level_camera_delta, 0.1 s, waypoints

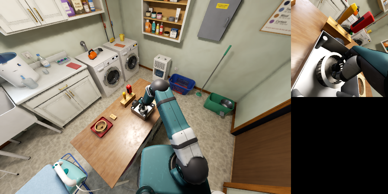R -28 878 578, 15 99 0, -51 8 86, 20, tips 15 23 124, 16 72 125, 6 43 71. Base. Camera 955, 0 78 63, 100 0 0

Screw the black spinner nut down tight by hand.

R500502498519459478501t500501500i500499500m500500502 B500500500
